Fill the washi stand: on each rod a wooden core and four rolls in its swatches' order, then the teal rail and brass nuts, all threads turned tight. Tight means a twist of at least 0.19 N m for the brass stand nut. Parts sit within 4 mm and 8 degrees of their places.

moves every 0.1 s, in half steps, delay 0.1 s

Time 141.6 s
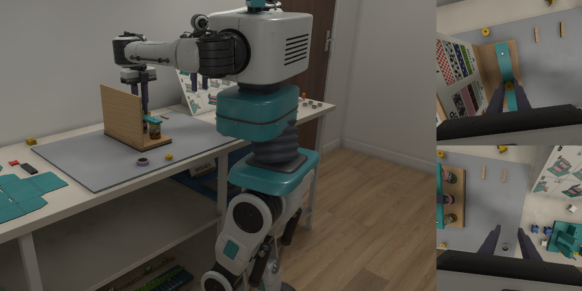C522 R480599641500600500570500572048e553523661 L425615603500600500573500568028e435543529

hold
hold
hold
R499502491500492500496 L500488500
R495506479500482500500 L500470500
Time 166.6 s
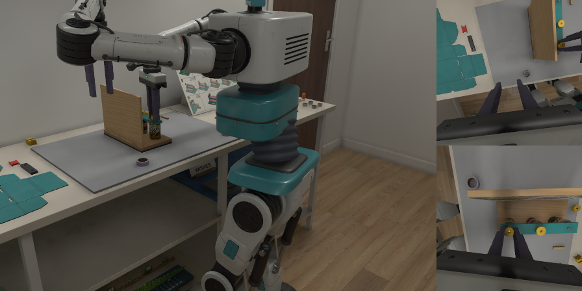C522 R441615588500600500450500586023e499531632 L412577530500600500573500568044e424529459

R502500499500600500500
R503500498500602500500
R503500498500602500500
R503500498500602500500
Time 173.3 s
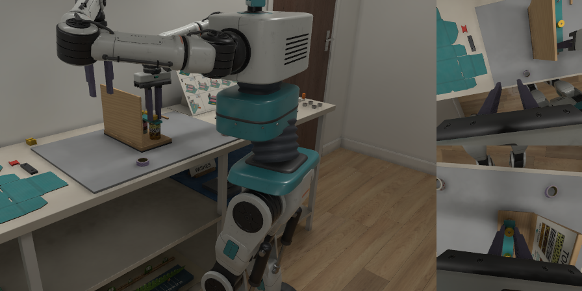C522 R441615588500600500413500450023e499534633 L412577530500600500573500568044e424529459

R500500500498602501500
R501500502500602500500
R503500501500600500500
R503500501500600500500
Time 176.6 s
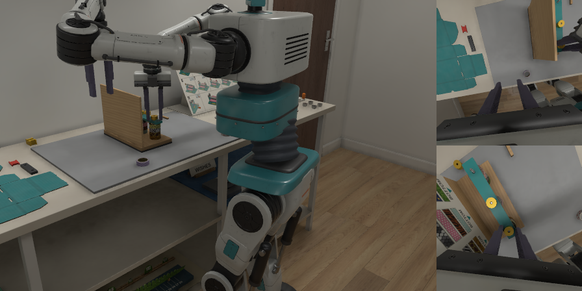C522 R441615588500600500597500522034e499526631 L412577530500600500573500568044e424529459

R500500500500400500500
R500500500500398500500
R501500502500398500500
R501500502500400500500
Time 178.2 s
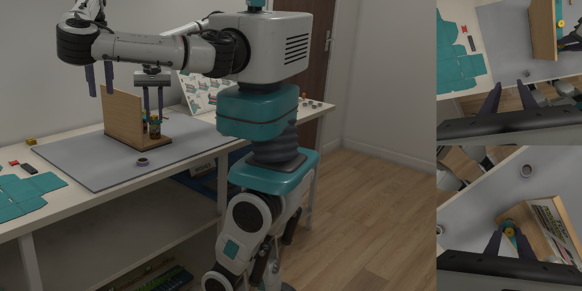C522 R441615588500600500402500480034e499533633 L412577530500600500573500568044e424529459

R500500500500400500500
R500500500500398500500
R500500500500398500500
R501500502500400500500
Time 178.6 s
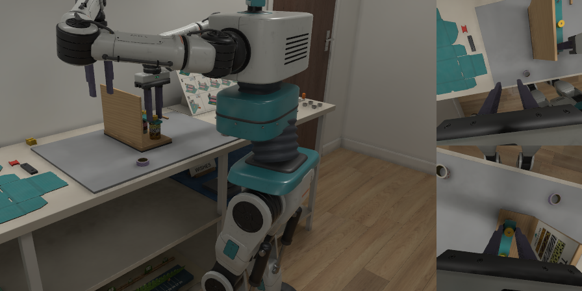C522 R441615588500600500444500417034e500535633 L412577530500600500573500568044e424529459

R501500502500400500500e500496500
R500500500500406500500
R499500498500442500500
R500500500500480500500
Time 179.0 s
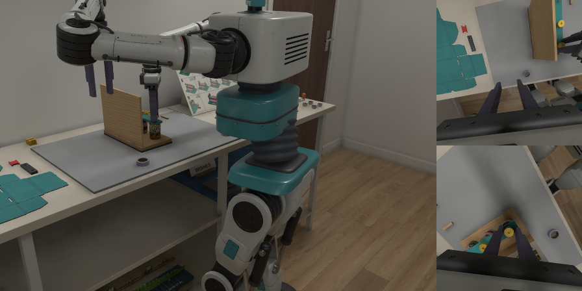C522 R441615588500600500511500401034e500535633 L412577530500600500573500568044e424529459

hold
R500500500500500500466
hold
hold
hold
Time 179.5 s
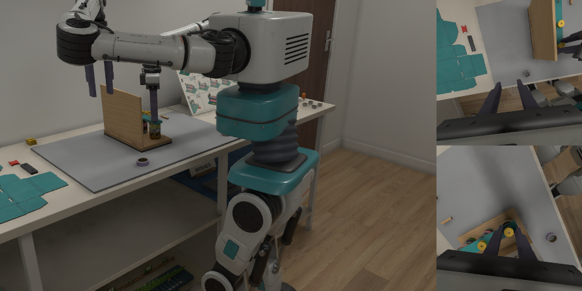C522 R441615588500600500515500401034e500535633 L412577530500600500573500568044e424529459

hold
hold
R499500498500504500500
R499500498500522500500
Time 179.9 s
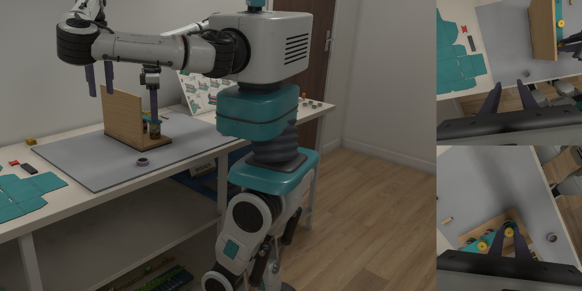C522 R441615588500600500515500401023e500535633 L412577530500600500573500568044e424529459

R499500498500544500500
R499500498500570500500
R499500498500590500500
R500500500500598500500
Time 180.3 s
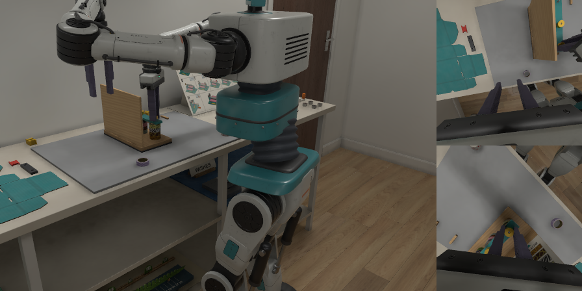C522 R441615588500600500473500404023e500535633 L412577530500600500573500568044e424529459

R500500500500600500500
R500500500500602500500
R500500500500602500500
R500500500500600500500e498490497
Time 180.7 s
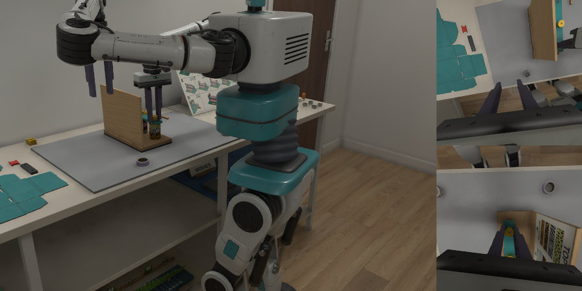C522 R441615588500600500414500450023e500534633 L412577530500600500573500568044e424529459

R501500502500600500500
R501500502500600500500
R501500502500600500500
R503500501500600500500
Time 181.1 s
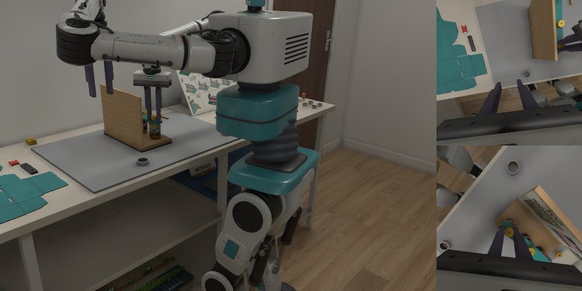C522 R441615588500600500403500524023e499533633 L411577530500600500573500568044e424529459

R503500501500600500500
R503500501500602500500
R503500501500602500500e502486499
R504500499500600500500
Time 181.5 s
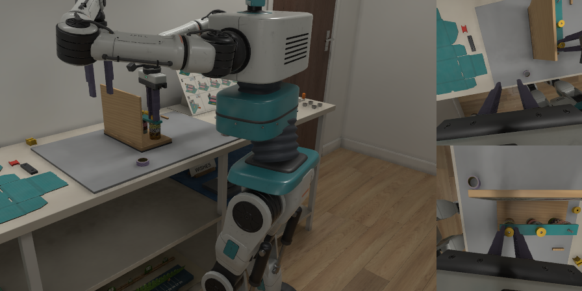C522 R440615588500600500447500585023e499532632 L411577530500600500573500568044e424529459

R504500499499600498500
R504500499499600498500
R504500499499600498500
R503500498500600500500
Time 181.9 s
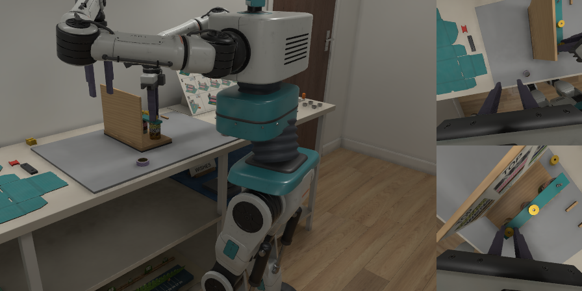C522 R440615588500600500521500598023e499530632 L411577530500600500573500568044e424529459

R503500498500600500500
R503500498497600499500
R503500498497602499500
R503500498500602500500e498484494
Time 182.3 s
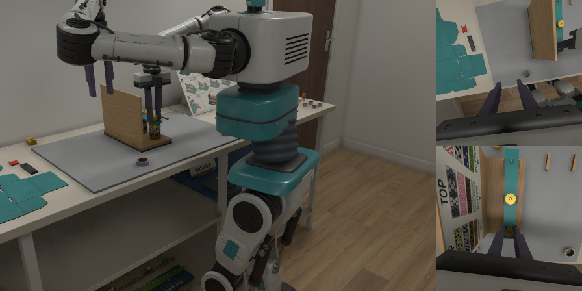C522 R441615588500600500583500556025e499528631 L412577530500600500573500568044e424529459

R500500500502598499500
R501500502500580500500
R501500502500558500500
R503500501500532500500
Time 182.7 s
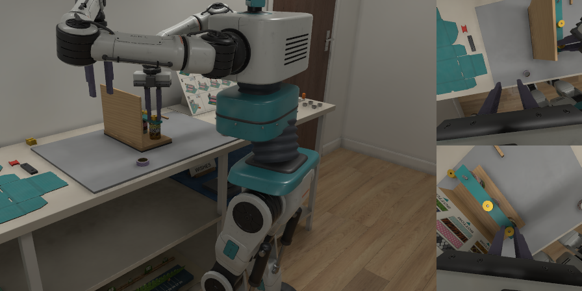C522 R441615588500600500600500493024e499526630 L411577530500600500573500568044e424529459

hold
hold
hold
R503500501499514498500
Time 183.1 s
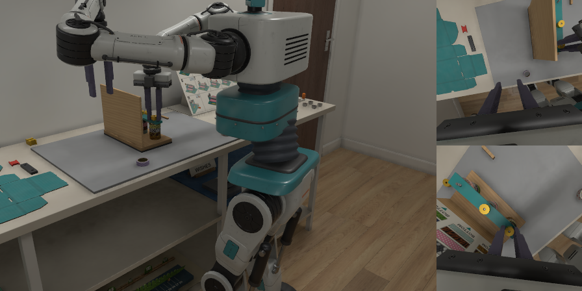C522 R441615588499600500599501484024e499525630 L411577530500600500573500568044e424529459

R503500501499528498500
R503500501500532500500
R503500501500530500500
R502500499499518498500
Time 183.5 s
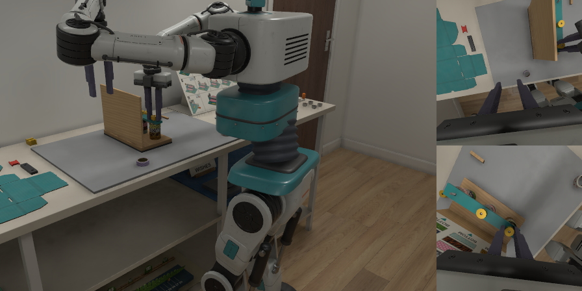C522 R441615588499600500594501466025e499525630 L411577530500600500573500568044e424529459

R502500499
R502500499500502500500
hold
hold
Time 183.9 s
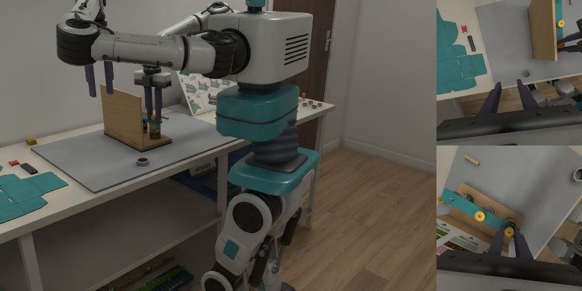C522 R441615588500600500592500461025e499525630 L411577530500600500573500568044e424529459

R502500499500514500500
R502500499500528500500
R502500499500532500500
R502500499499528498500
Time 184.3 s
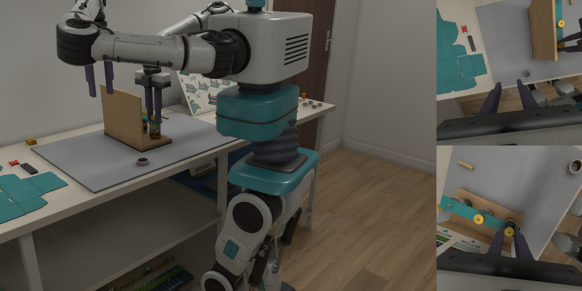C522 R441615588499600500586500449025e499524630 L411577530500600500573500568044e424529459

R502500499499518498500
hold
hold
R502500499500500500520
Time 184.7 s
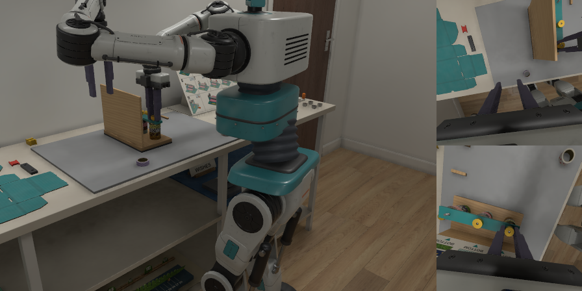C522 R441615588500600500580500439024e499524630 L411577530500600500573500568044e424529459

hold
hold
hold
hold
hold
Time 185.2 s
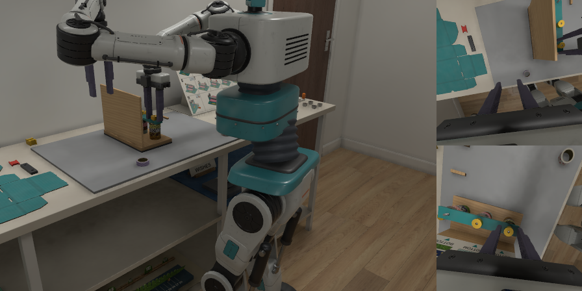C522 R441615588500600499580500439044e499524630 L412577530500600500573500568044e424529459

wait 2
R500500500500478500490
R500500500500452500500
R500500500500428500500
R500500500500410500500
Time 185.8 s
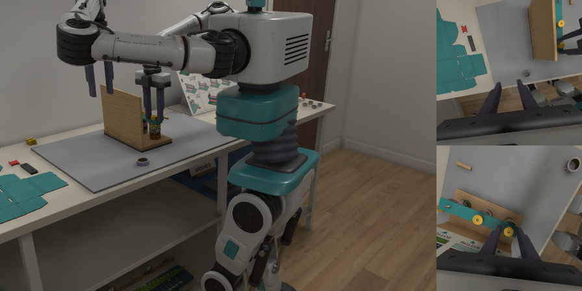C522 R441615588500600499589500455044e499525630 L412577530500600500573500568044e424529459

R500500500501404502500
R500500500501402502500
R500500500500400500500
R498500501500400500500
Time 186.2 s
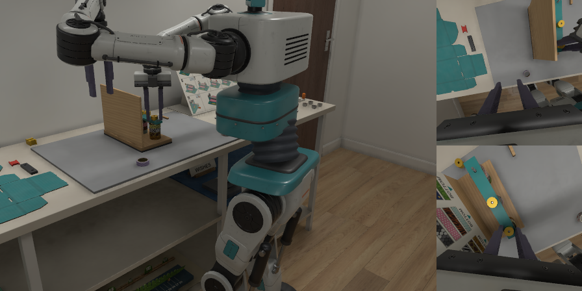C522 R441615588500600500597500525034e499527631 L412577530500600500573500568044e424529459

R498500501500400500500e500500500
R500500500500400500500
R500500500501400502500
R500502500501400502500
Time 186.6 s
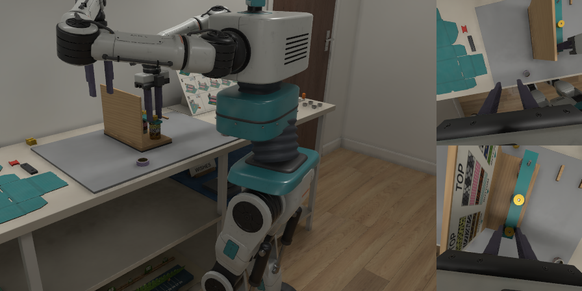C522 R441615588501600500552500585034e499528631 L412577530500600500573500568044e424529459

R500500500500400500500
R502500499500404500500
R500500500500422500500
R500500500500444500500
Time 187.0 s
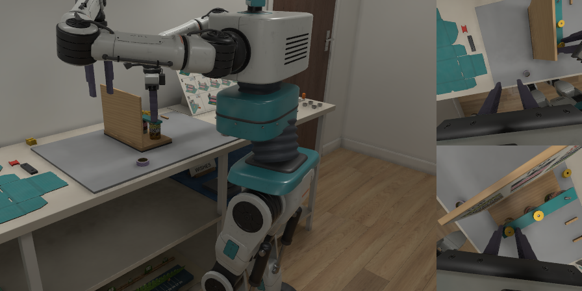C522 R441615588500600500479500598034e499531632 L412577530500600500573500568044e424529459

R500500500500470500500
R500500500
hold
R500500500500500500466
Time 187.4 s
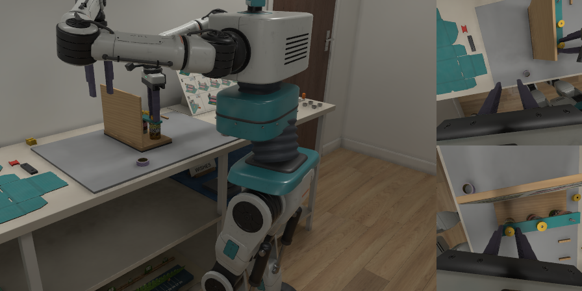C522 R441615588500600500454500589034e499531632 L412577530500600500573500568044e424529459

hold
hold
hold
hold
hold
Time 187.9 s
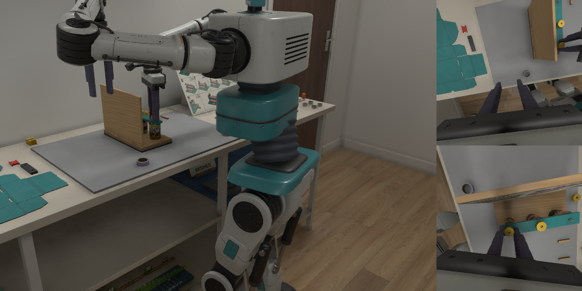C522 R441615588500600500454500589025e499531632 L412577530500600500573500568044e424529459

R502500499500504500500
R502500499500522500500
R502500499500544500500
R501500497499570498500
R499500498499590498500
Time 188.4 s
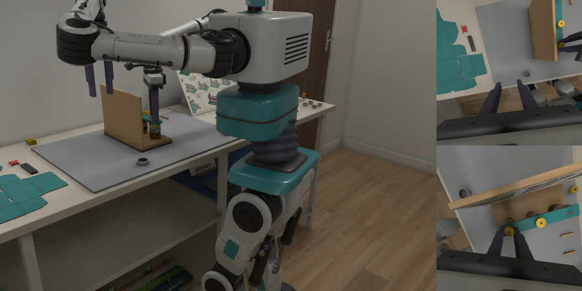C522 R441615588500600500470500595025e499531632 L412577530500600500573500568044e424529459

R499500498500598500500
R502500499500598500500e502486499
R502500499500598500500
R500500500500598500500
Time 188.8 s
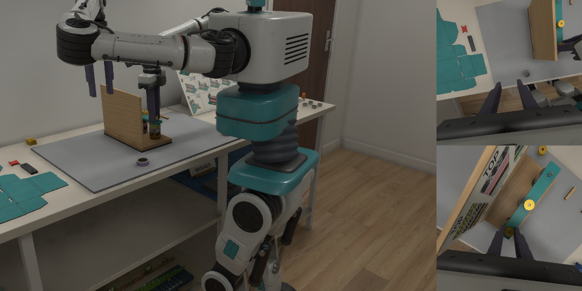C522 R441615588501600500540500592026e499529632 L412577530500600500573500568044e424529459

R498500501500600500500
R498500501500600500500
R498498501500600500500
R500498500500596500500
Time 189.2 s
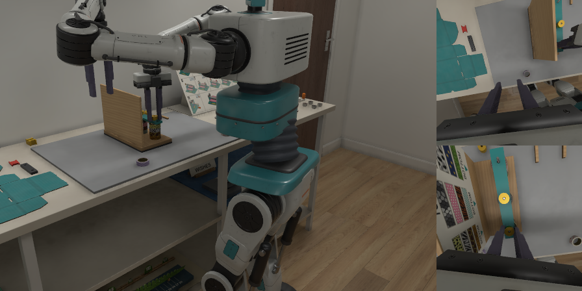C522 R441615588500600500595500531026e499527631 L412577530500600500573500568044e424529459

R501500502500578500500
R503500501500556500500
R503500501500530500500
hold
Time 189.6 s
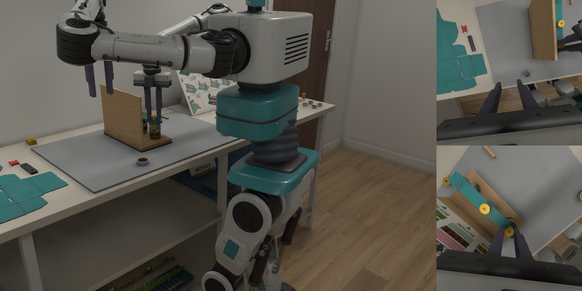C522 R441615588500600500598500482025e499526631 L411577530500600500573500568044e424529459

hold
R503500501500516500500
R503500501500528500500
R503500501501532497500
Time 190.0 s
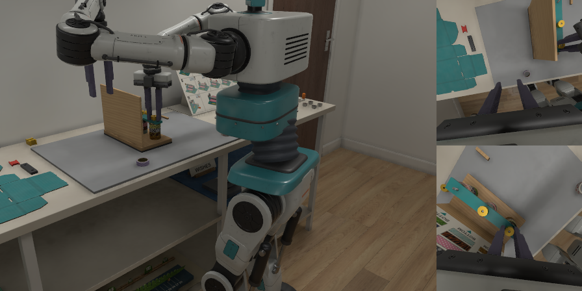C522 R441615588499600500596501471025e499525631 L411577530500600500573500568044e424529459

R503500501501530497500
R503500501500518500500
R502500499500506500500
hold
